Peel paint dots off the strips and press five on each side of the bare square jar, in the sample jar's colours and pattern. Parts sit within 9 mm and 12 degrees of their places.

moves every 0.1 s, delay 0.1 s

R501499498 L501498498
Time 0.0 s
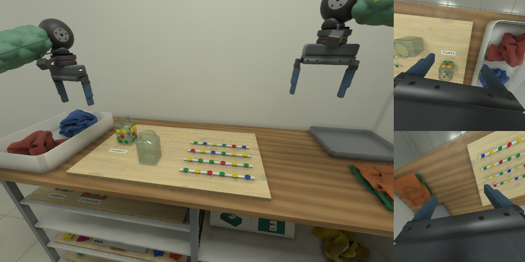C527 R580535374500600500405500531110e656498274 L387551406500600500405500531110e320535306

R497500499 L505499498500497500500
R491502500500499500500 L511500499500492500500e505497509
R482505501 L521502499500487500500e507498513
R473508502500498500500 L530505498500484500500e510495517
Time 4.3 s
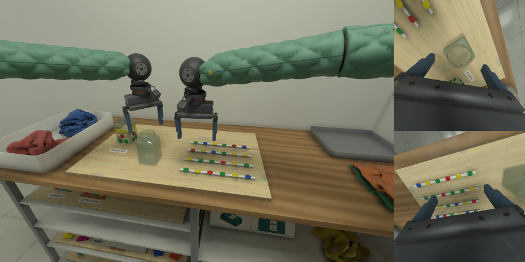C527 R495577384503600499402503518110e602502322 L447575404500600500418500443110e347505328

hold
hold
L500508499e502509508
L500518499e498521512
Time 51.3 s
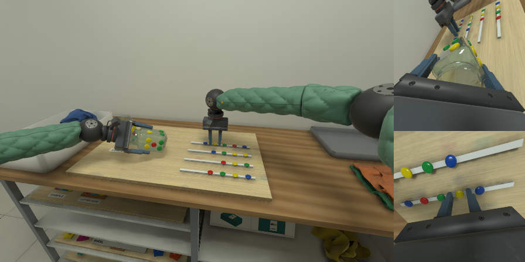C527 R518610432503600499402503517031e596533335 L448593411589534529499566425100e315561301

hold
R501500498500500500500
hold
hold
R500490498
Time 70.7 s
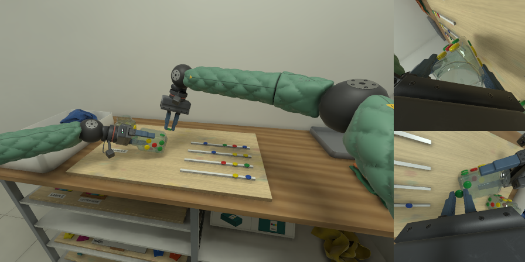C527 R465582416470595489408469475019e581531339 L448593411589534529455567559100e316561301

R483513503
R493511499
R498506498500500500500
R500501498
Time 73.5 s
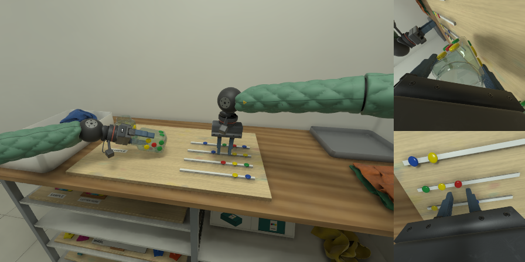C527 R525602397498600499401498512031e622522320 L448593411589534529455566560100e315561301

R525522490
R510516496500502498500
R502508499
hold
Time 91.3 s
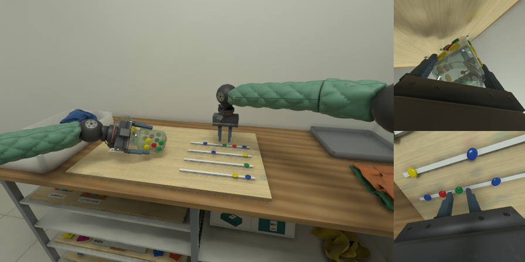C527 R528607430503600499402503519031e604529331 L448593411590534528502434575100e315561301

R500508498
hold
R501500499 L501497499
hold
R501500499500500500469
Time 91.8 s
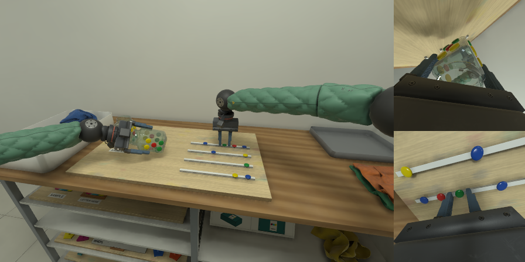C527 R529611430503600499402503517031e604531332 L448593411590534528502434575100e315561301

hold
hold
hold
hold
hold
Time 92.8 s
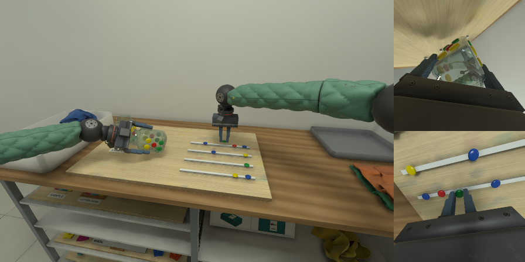C527 R526604429501600499401501515019e604529331 L448593411590534528502434575100e315561301

R449473485499490508500e477502509
R445479485499490509500e474504510
R445479485499490509500e473505510
R446480484499489509500 L501497498501500500500
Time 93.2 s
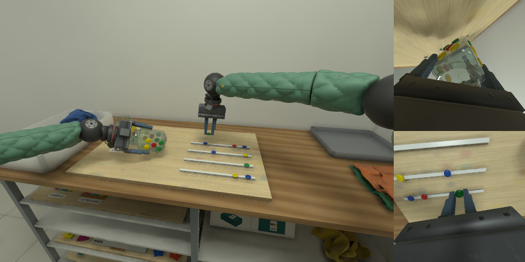C527 R504591424489599497401489499019e596526333 L448593411590534528502434575100e315561301

R445479483499489508500
R444480483499490508500
R444480483499490509500 L501497499
R446485483499490509500e468511510
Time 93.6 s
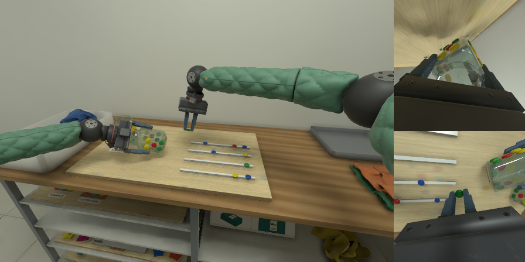C527 R484584418480598494403479486019e589527336 L448593411589534529502433575100e315561301

R450491484500490509500e469513510
R462504487500492507500
R475516490500494505500
R487518494
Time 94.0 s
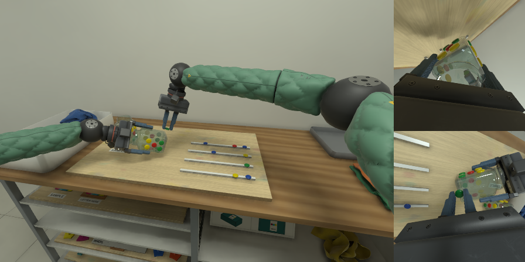C527 R464582413470595490409469474019e580531339 L448593411589534529502434575100e316561301

R494512496
R498504497500500501500
R499501497
hold
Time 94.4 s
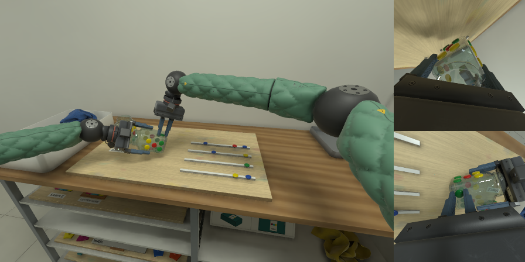C527 R460587411468594489410466472019e579535340 L448593411589535528502434575100e316561301

hold
R500500498500499500510
R500500498500499500508
R500500498500500500500
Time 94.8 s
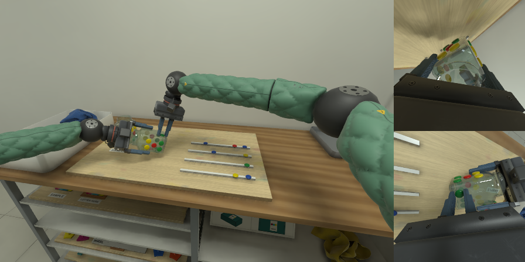C527 R460588411468594488410466471028e579535340 L448593411589535529502434575100e316561301

hold
R501498498
R504490499
R510482500500501499500
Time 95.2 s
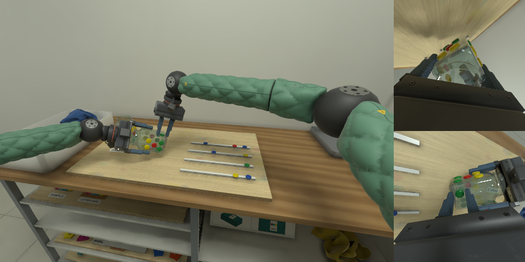C527 R460587411468594488410466471027e579535340 L448593411589535529502434575100e316561301

R524479499500503497500
R537483495501506495504e518485493
R551494491501508494500e531486490
R556506487501509493500e537492488
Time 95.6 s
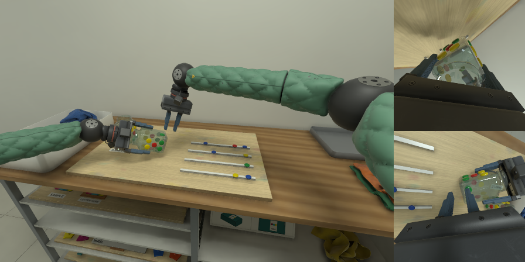C527 R474581410473596492407472478027e589528336 L448593411590534529502433575100e316561301

R558513486500509493500e537497488
R557514485500509493500e537497486
R558513485501509493500e536496485
R558513484501508493500e535496484
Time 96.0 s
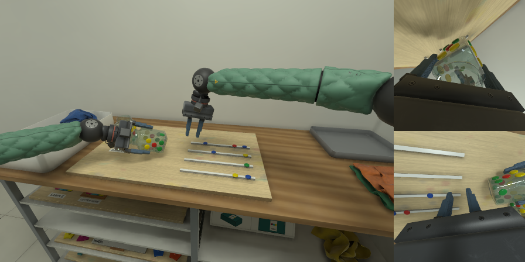C527 R494586405480598495403480488031e603525331 L448593411589534529502434575100e315561301

R558514484500508493500e533497483
R556513484500508493500
R557513484500509493500
R558513484501509492500e530498481
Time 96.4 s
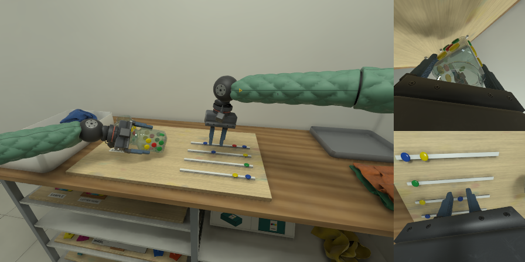C527 R517592399490599498401490500031e619522322 L448593411589534529502434575100e315561301

R556515484501509493500e527498482
R552518485501508493500e524501484
R544526488500508493500e517507490
R530532491500507494500e508511498
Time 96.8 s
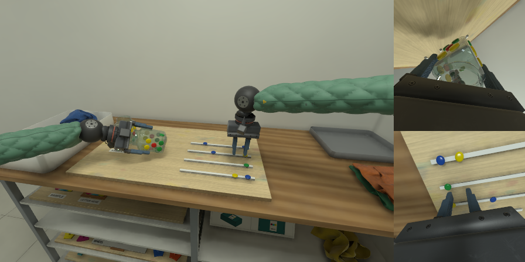C527 R541602393500600500401500514031e634521311 L448593412589534529502433575100e315561301

R516529495e501513504
R506519498
R501509498
hold
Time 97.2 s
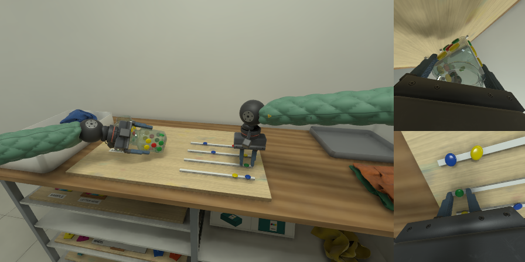C527 R545611392503600499402503517031e636523311 L447593412589534529502434575100e315561301

hold
hold
R501500498500500500469
hold
hold
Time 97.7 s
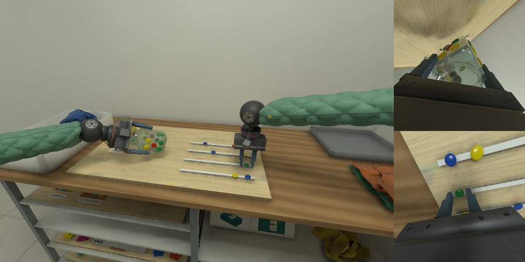C527 R545611392503600500402503517024e636524311 L448593412589534529502434575100e315561301

hold
hold
hold
R498491500
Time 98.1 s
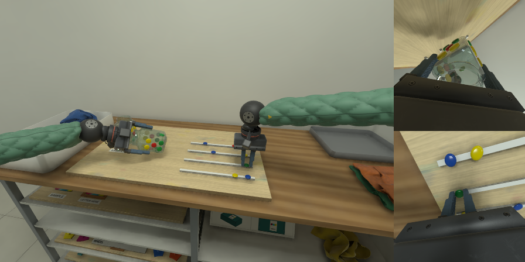C527 R545611392503600500402503517019e636524311 L448593412589534529502434575100e315561301

R492482502500499500500
R476475507500496503500
R460475511499493505500e472501521
R449478515499491507500e465504526
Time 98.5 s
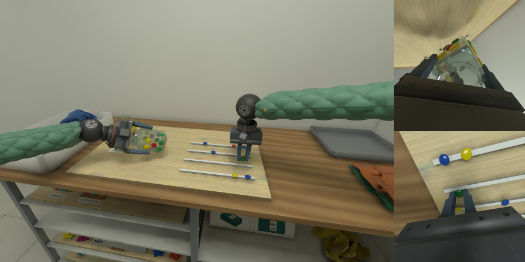C527 R538604394500600499401501514019e634522312 L447593412589534529502433575100e315561301

R445481517500491507500e463508527
R445483517500491507500e462512527
R444482517500491508500e459512527
R445482517500491508500e457511526
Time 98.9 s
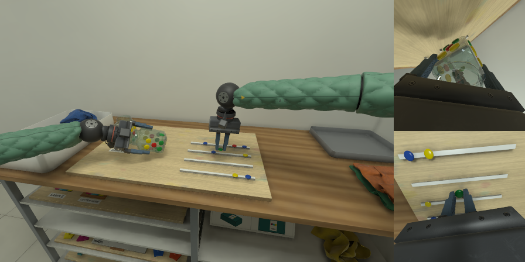C527 R517597401492600497400492501019e621523321 L448593411589534529502434575100e315561301

R444482517500491508500
R445482516500492507500
R445483516500492507500
R445482517500491508500e449514522
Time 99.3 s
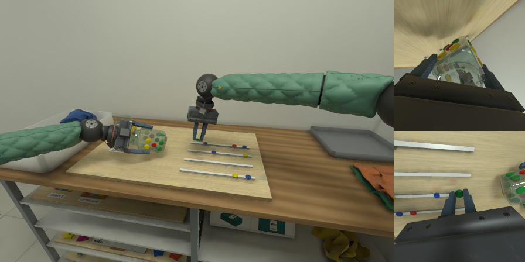C527 R494590409482598495402481489019e605526330 L448593411589534529502434575100e315561301

R444483516500491508500e446513520
R445483515500491507500
R447486514500492507500
R454496510500493506500
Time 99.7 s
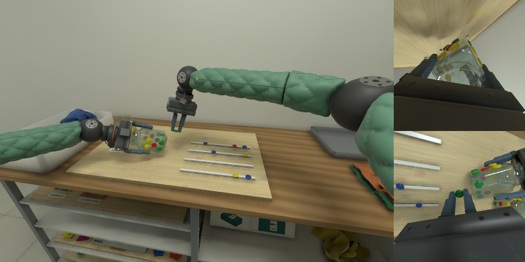C527 R468583417472595490408470476019e581531339 L448593411589534529502434575100e316561301

R466507505500495505500
R480512501500497503500
R492509499
R498505498
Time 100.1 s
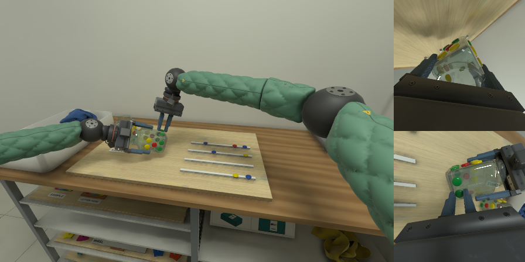C527 R458587418468594488410466471019e573536341 L448593411589534529502434575100e316561301

R500501498
hold
hold
R501500498500500501510
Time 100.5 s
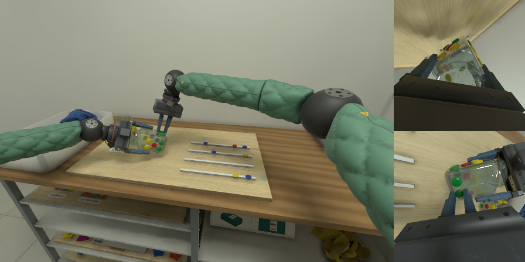C527 R458587418468594489410466471019e572537341 L448593411589535529502434575100e316561301

R501500498500500501508
R501499498500500500500
hold
R501498498
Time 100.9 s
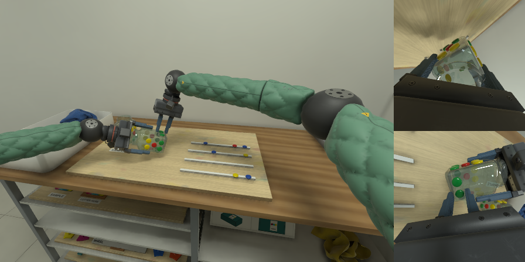C527 R458587418468594489411466471027e573537341 L448593411589535529502434575100e316561301

R504491499
R509482499500501499500
R521476496501503497500e506485496
R532479489501506495504e519482493
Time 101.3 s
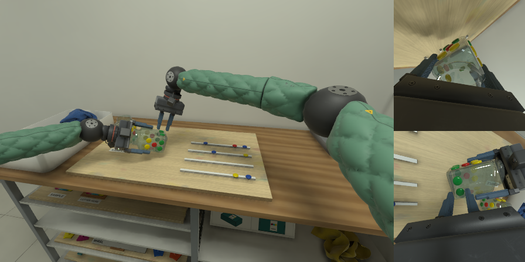C527 R460583418469594489410467472027e574535341 L448593411589534529502434575100e316561301

R543491481501508494500e532485491
R548505474500509494500e540491489
R550512471500509493500
R550514469500509493500
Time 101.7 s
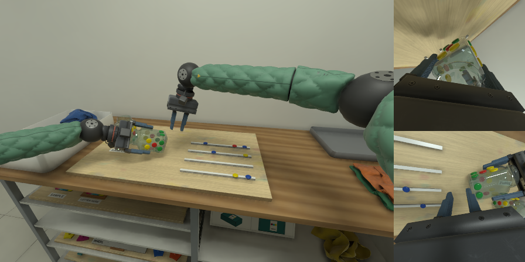C527 R480583409477597494404476484031e594526334 L448593411589534529502433575100e316561301

R549514468500508493500
R548514468500508493500e535492484
R549515468500509492500e534490482
R549514468501509493500e533491481
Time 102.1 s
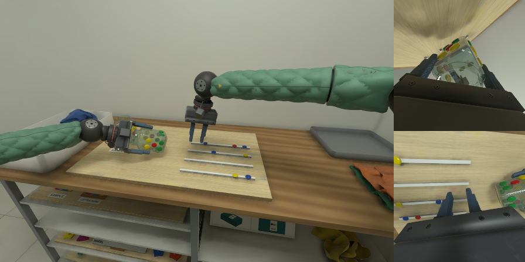C527 R497589398485599497401484494031e607523328 L448593411589534529502433575100e315561301

R550515467501509493500
R550515468500508493500
R548516469500508493500e528496481
R545520471500509493500
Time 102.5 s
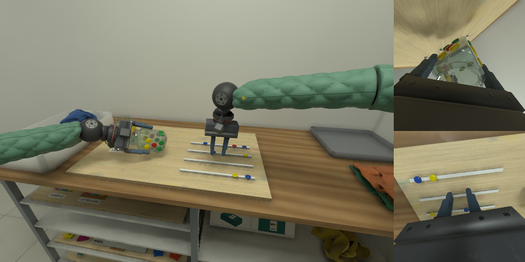C527 R517595385494600499400494506031e623518318 L448593411589534529502433575100e315561301

R537527476500508493500
R525532483500506494500
R513529491500504496500
R505518496e496508506
